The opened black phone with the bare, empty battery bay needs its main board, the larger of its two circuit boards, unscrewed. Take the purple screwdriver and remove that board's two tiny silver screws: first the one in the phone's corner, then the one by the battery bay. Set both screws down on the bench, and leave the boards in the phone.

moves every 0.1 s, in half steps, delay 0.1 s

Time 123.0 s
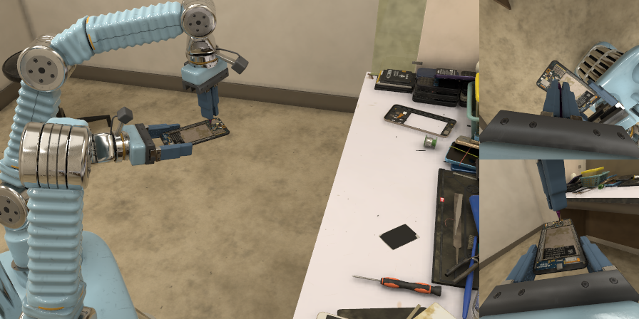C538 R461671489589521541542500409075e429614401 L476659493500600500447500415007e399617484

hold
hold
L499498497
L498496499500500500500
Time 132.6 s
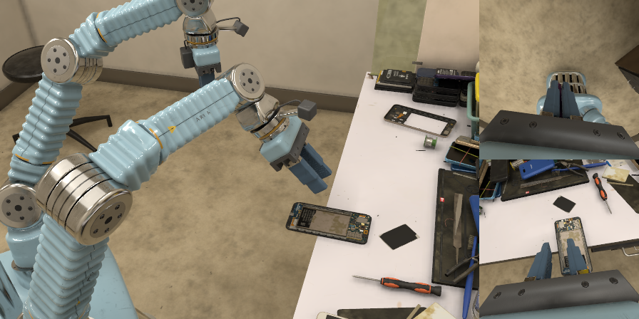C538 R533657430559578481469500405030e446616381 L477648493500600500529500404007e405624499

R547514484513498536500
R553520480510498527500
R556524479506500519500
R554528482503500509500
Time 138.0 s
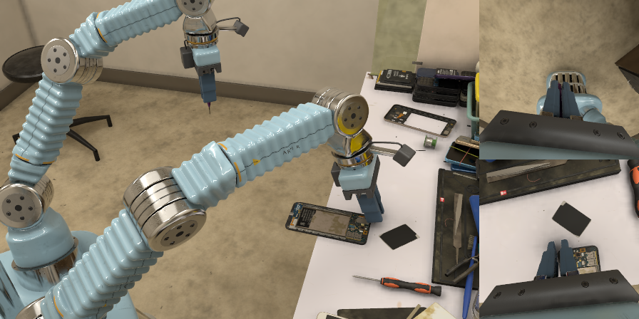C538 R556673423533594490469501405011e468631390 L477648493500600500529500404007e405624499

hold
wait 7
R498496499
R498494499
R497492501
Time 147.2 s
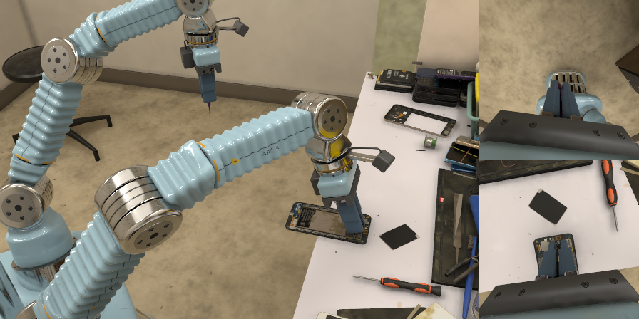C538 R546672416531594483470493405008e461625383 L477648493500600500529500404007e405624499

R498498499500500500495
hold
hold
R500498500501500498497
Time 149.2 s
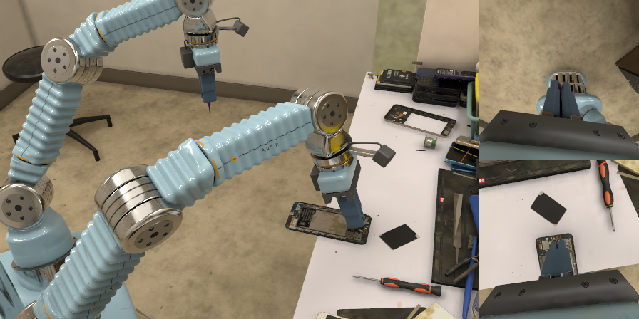C538 R546670416531594483470493405002e461625383 L477648493500600500529500404007e405624499

hold
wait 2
R498496499500500500528
hold
R498494499
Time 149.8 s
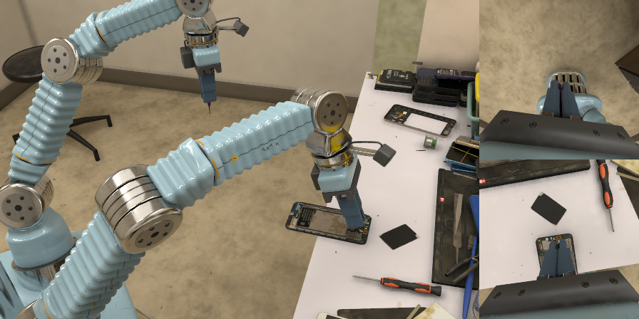C538 R546669416531594483470493405013e461625383 L477648493500600500529500404007e405624499

R498492499
R498492499501502498500
R498492499
hold
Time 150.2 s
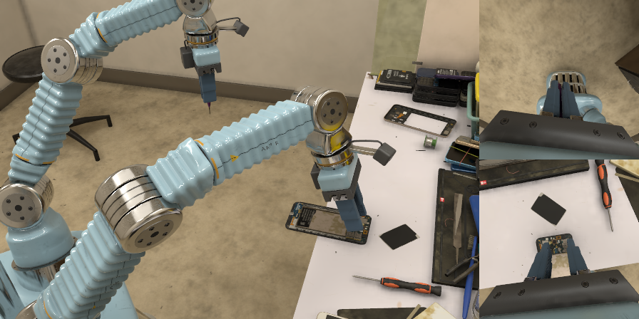C538 R546669416531594483469493405030e461625383 L477648493500600500529500404007e405624499

R498494499
hold
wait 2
R498498499502500501479
R497500501
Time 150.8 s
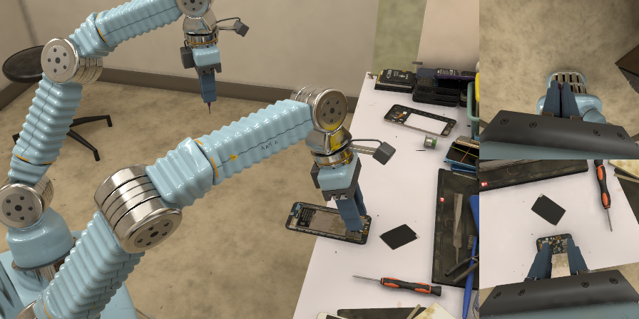C538 R546668416531594483469493405030e460625383 L477648493500600500529500404007e405624499

R497504501
R497506501
R498508499
R498508499
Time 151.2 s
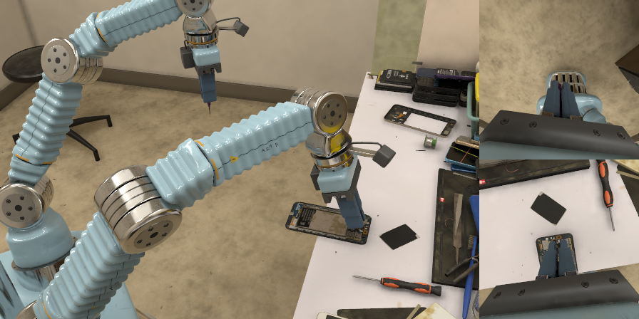C538 R546670416531594484469494405008e460625383 L477648493500600500529500404007e405624499

R498504499
R498502499
hold
hold
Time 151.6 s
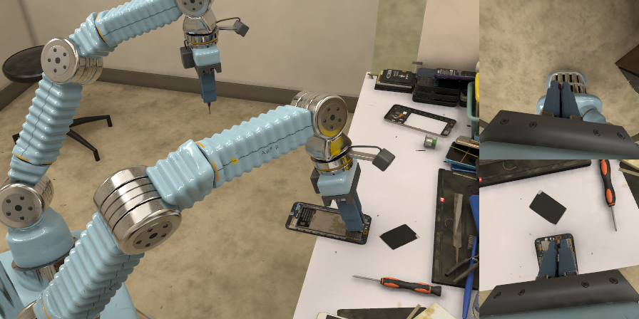C538 R546671416531594484469494405008e460625383 L477648493500600500529500404007e405624499

R497496501
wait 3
R498498499
R498500499
hold
R498498499
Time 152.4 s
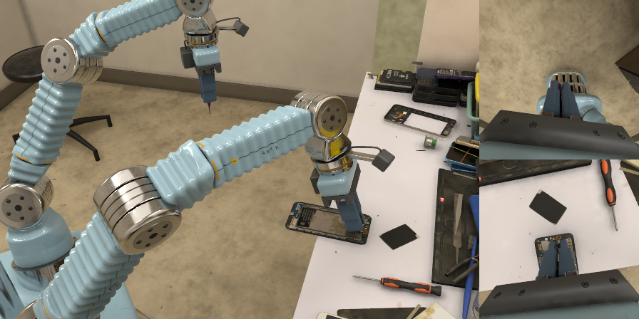C538 R546672416531594484469494405008e460625383 L477648493500600500529500404007e405624499

R498498499
R498500499
hold
R497500501
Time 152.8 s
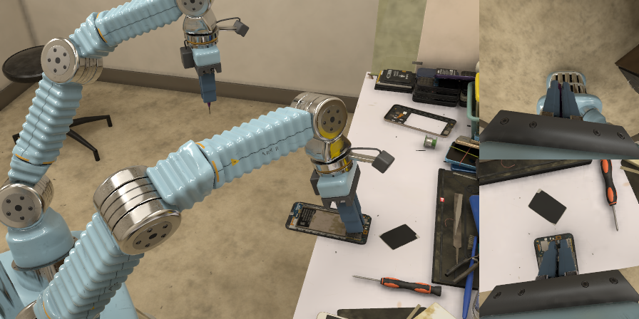C538 R546672416531594484469494405008e460624383 L477648493500600500529500404007e405624499

hold
R498496499
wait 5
R499498502500500500503
R499498502500500500503
R497498501500500500495
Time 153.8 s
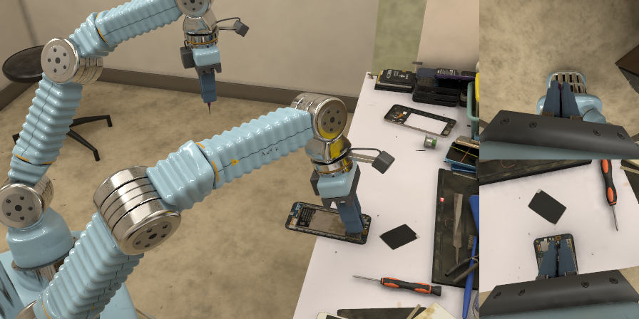C538 R546672416531594484469494405011e460625383 L477648493500600500529500404007e405624499

hold
R498498499
hold
hold
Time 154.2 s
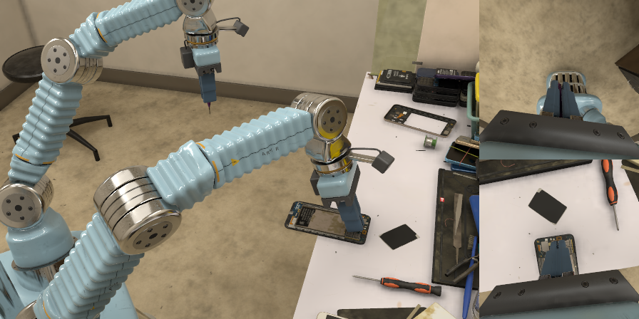C538 R546673416531594484469494405002e460625383 L477648493500600500529500404007e405624499

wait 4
R498494499
hold
R497492501
R497488501
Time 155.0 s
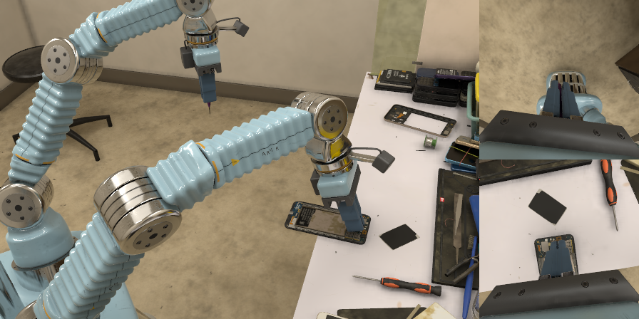C538 R546672416531594484469494405002e460625383 L477648493500600500529500404007e405624499

R498484499
R498486499
R498488499
hold
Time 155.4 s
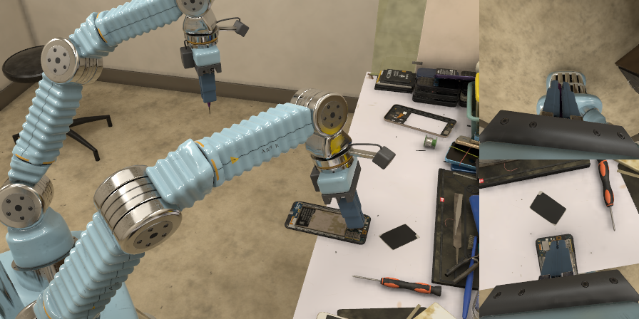C538 R546670416531594484469494405002e460625383 L477648493500600500529500404007e405624499

hold
hold
R500496500500500500528
R500494500
R498494499
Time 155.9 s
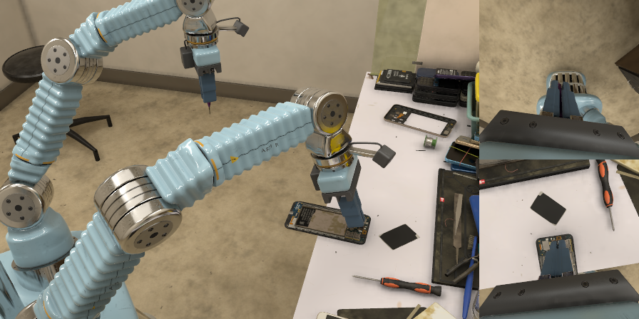C538 R546669416531594484469494405009e461625383 L477648493500600500529500404007e405624499

R497492501
R497492501
R498492499498500499500
hold
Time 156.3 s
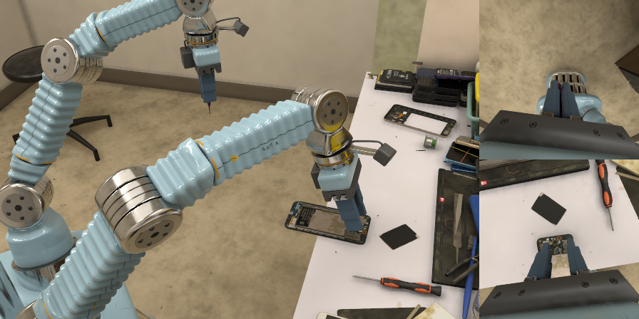C538 R546669416531594484469494405030e461625383 L477648493500600500529500404007e405624499

R500494500
hold
hold
hold
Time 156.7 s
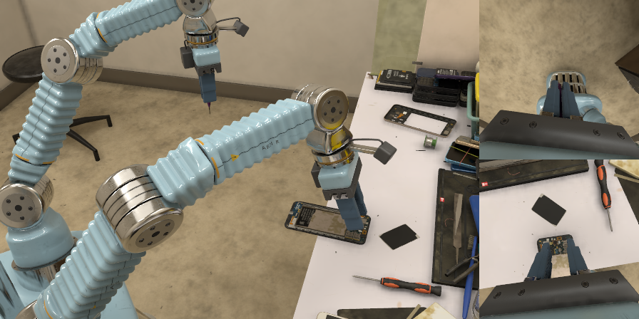C538 R546668416531594483469493405030e461625384 L477648493500600500529500404007e405624499

R496498499500500500478
R496500501
R496504501
R496508501
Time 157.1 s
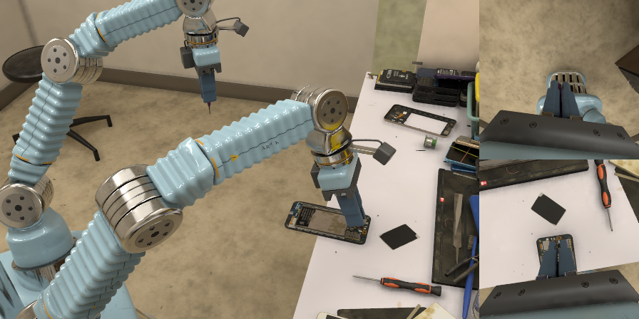C538 R546669416531594483469493405006e461625384 L477648493500600500529500404007e405624499

R496508501
R496508501
R496504499
R498502499
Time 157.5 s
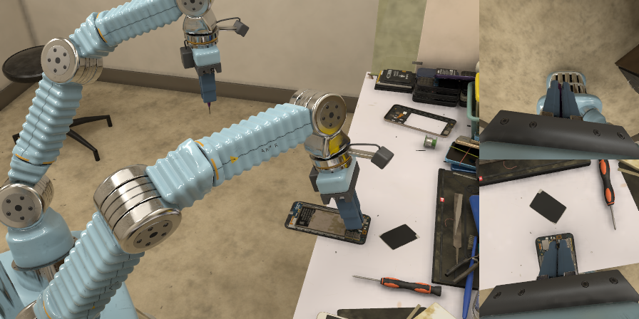C538 R546671416531594483469493405006e460624383 L477648493500600500529500404007e405624499

R498500499500498500500
hold
hold
hold
hold
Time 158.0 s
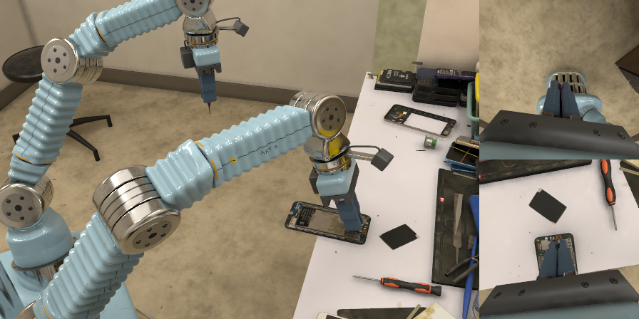C538 R545672416531594484470493405006e460624383 L477648493500600500529500404007e405624499

hold
R500498500
R500500500
hold
R497500501
hold
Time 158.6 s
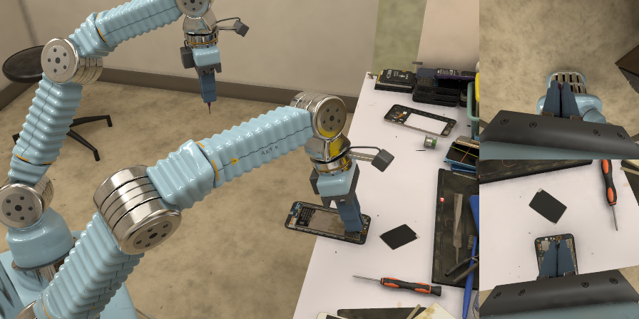C538 R546672416531594484470493405006e460624383 L477648493500600500529500404007e405624499

R498500499
R498500499
R498500499
R498496499
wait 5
R498498499500500500503
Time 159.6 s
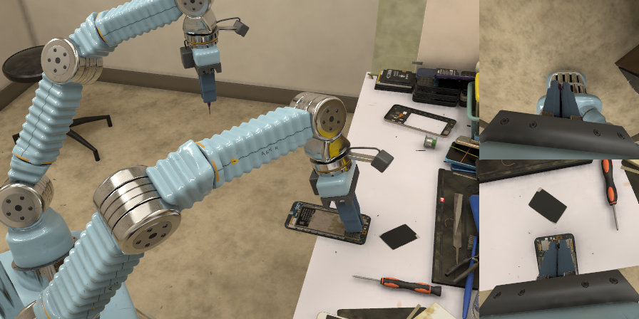C538 R546672416531594484470493405006e460624383 L477648493500600500529500404007e405624499

R498498499500500500503
hold
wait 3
R498498499500500500503
R498498499500500500503
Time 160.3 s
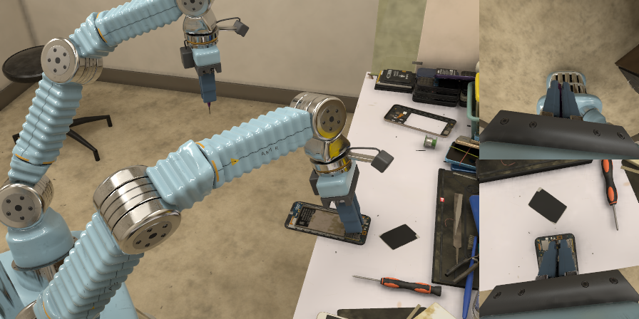C538 R546672416531594484470493405008e460624383 L477648493500600500529500404007e405624499

R498498499500500500496
hold
hold
hold
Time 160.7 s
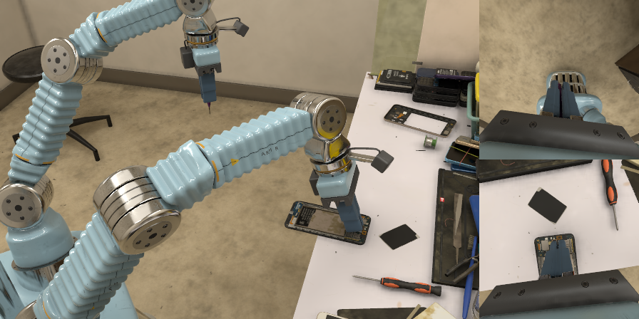C538 R546673416530594484470493405002e460624383 L477648493500600500529500404007e405624499

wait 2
R497496501
hold
R498494499
R498490499
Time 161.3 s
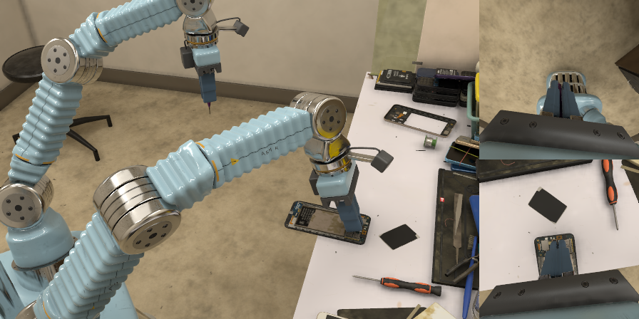C538 R546672416530594484470493405002e460624383 L477648493500600500529500404007e405624499

R498486499
R497484501
R500486500
R500488500
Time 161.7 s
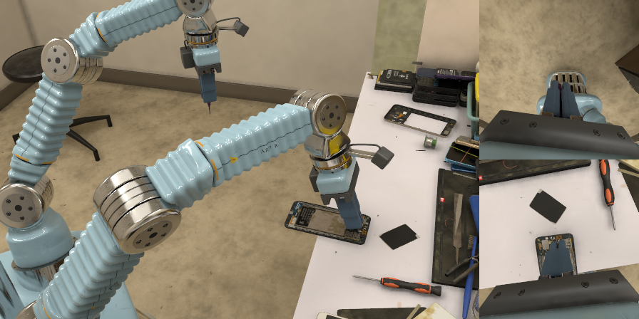C538 R545670416530594484470493405002e460624383 L477648493500600500529500404007e405624499

hold
hold
hold
R496498494
R492496485503502499500
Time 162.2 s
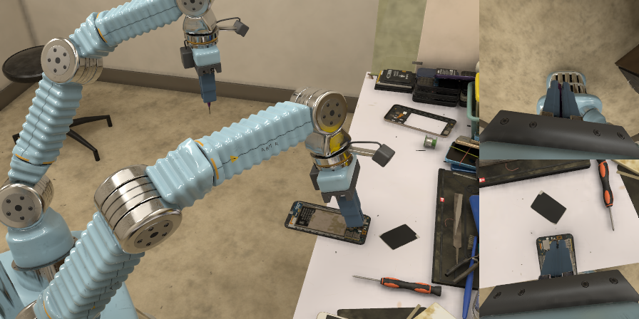C538 R546670416530594484470493405002e460625383 L477648493500600500529500404007e405624499

R491496470505502497500
R489496458505500497500
R485498451505500497500
R485500449507500498500
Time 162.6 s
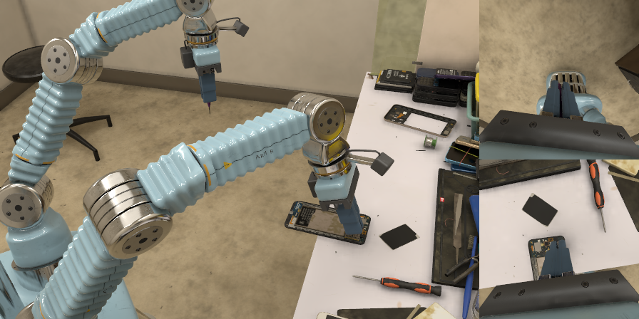C538 R544670411531594486469496405002e457622378 L477648493500600500529500404007e405624499

R487506458
R491510472504500499500
R494510485
R498508493
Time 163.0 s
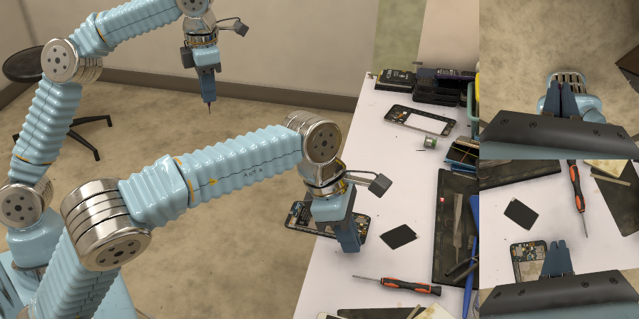C538 R542671402532594489469500405002e452620371 L477648493500600500529500404007e405624499

R498506499
hold
hold
hold
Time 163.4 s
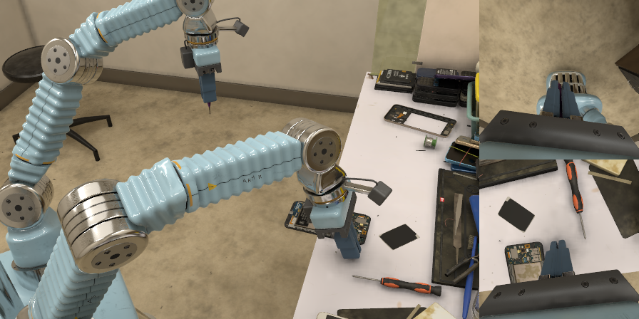C538 R542673401532594490469500405002e452620371 L477648493500600500529500404007e405624499

R497496501501500498508
hold
hold
hold
hold
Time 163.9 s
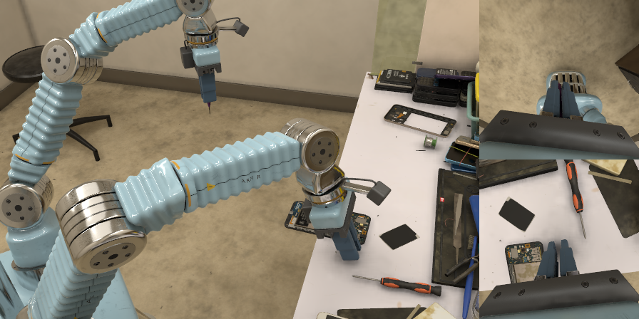C538 R542673402533594490469501405010e451620370 L477648493500600500529500404007e405624499

hold
hold
R498492499
R497484501
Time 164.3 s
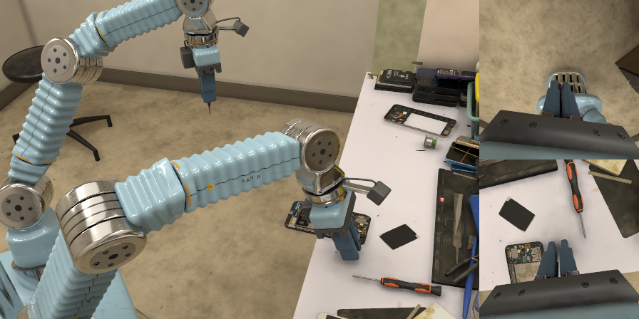C538 R542673402533594490469501405010e451620370 L477648493500600500529500404007e405624499

R496474505498500499500
R490468518497500495540
R479468537494500485540
R466472563493500477540
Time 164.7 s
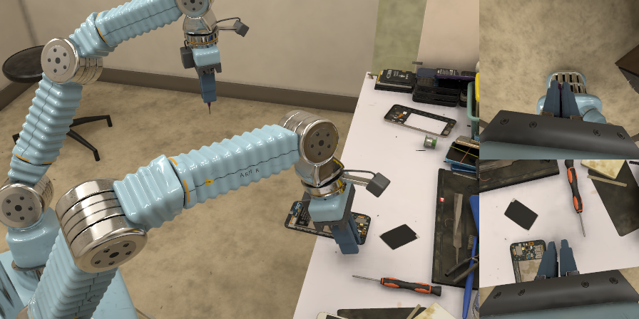C538 R541669403534593489469500405014e451619371 L477648493500600500529500404007e405624499

R455480584491500472540
R455490584491500472540
R463504568491500476537
R475512542495500484500
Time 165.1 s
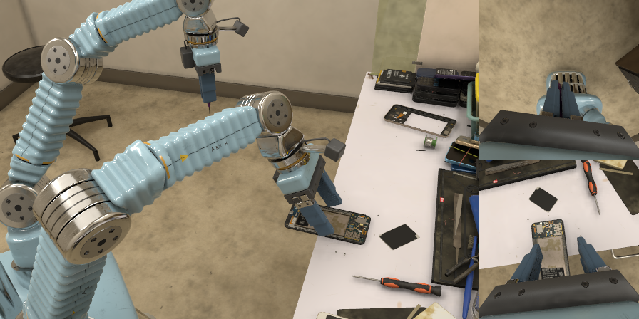C538 R534666418550585484469500405072e445616372 L477648493500600500529500404007e405625499

R489516521
R496510507
R498506499
hold
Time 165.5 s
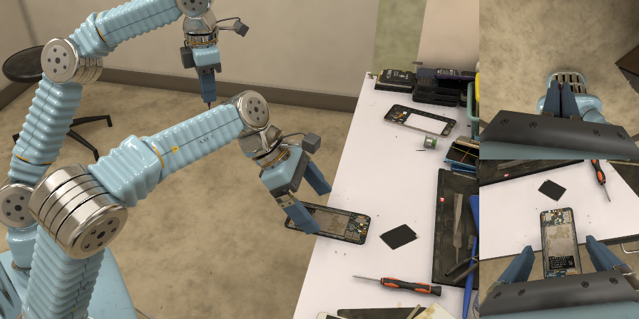C538 R531669424557580482469500405094e444616374 L477648493500600500529500404007e405624499

hold
hold
R498500499
R498504499
R498510499
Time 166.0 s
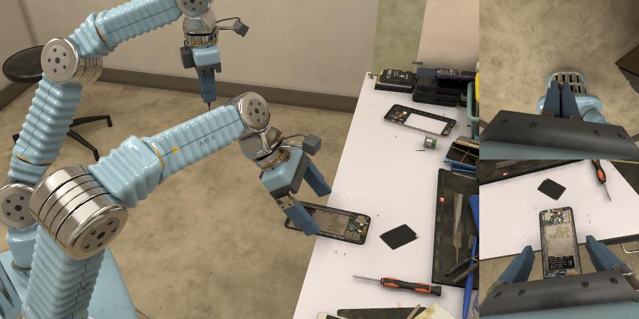C538 R531669423556581482469500405094e444616374 L477648493500600500529500404007e405624499

R498514499
R498512499497502501500
R498508499
R500502500500500500500
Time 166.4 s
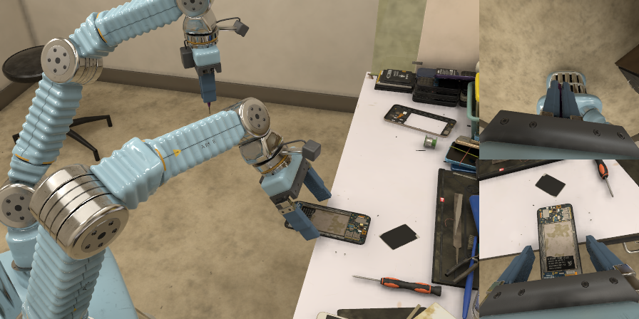C538 R530672423556581481469500405094e445616374 L477648493500600500529500404007e405624499

hold
hold
hold
R497496501500500500460
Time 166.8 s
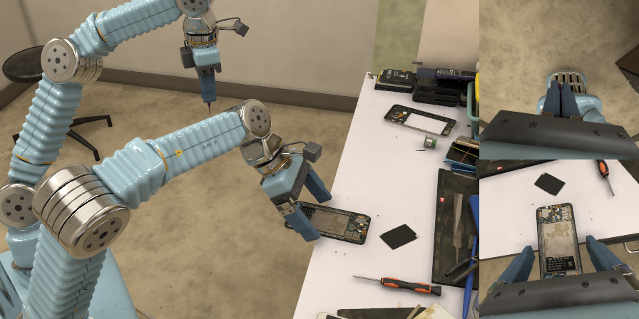C538 R531673423556581481469500405094e445616374 L477648493500600500529500404007e405624499

R497496501500500500460
R498498499500500500460
R498498499500500500490
R498498499500500500490
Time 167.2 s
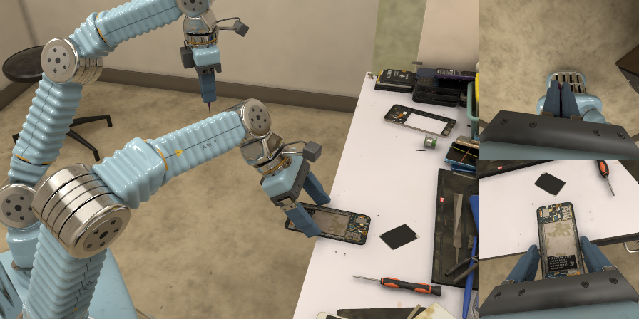C538 R531673423556581481469500405075e445616374 L477648493500600500529500404007e405624499

R498498499500500500490
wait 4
R498496499
R499494502
R502492507
R503490516500502500500
R507492530
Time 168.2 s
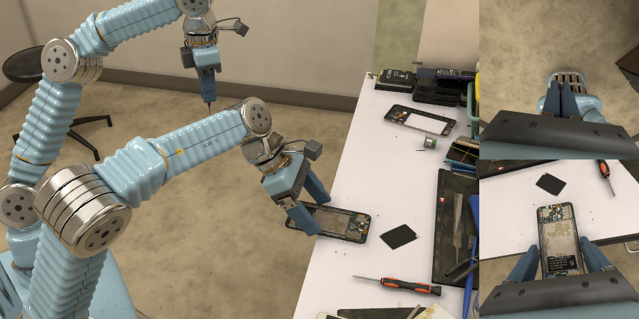C538 R531672424556581481469500405074e445616375 L477648493500600500529500404007e405625499

R513492542501504498500
R518492554501506498500
R521492564501506498500
R523494569498506499500
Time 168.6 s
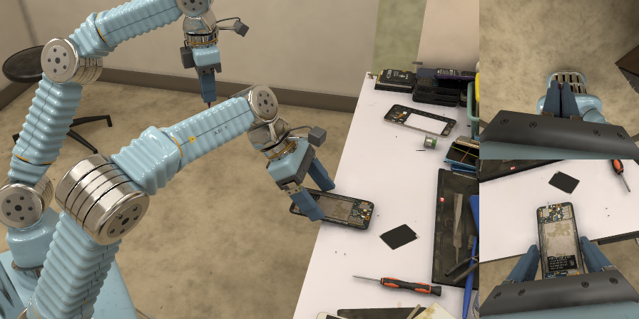C538 R534671434555581480465500406074e450618382 L477648493500600500529500404007e405624499

R525496565498506499500
R527496558501504498500
R534496543501504498500
R540496524
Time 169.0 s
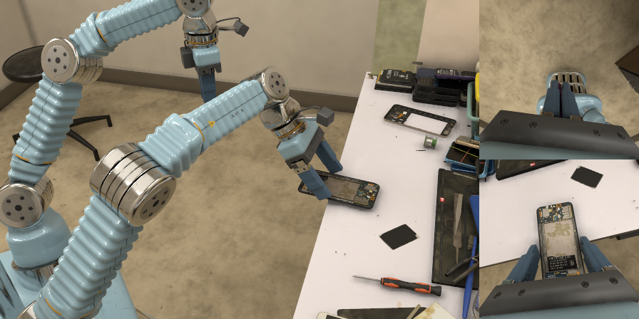C538 R539671446554581477462499408074e457624396 L477648493500600500529500404007e405624499

R547498510501502498500
R551496492
R555496480
R557496475
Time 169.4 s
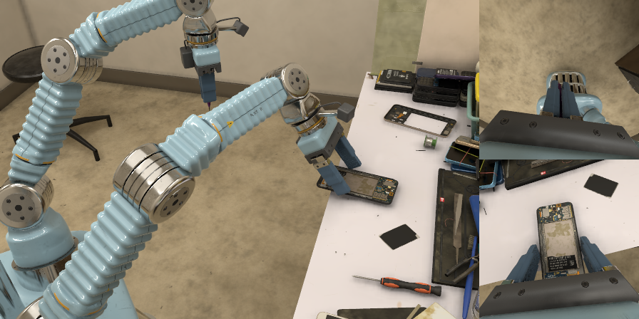C538 R550671448554581476460500408074e463630403 L477648493500600500529500404007e405624499

R555498474
R547500478
R538500481
R526500485
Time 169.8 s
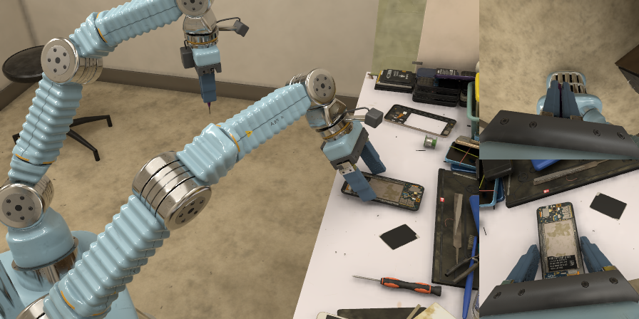C538 R561672443554581477460500408074e468635405 L477648493500600500529500404007e405624499

R518500491
R508498494
R503498497
hold
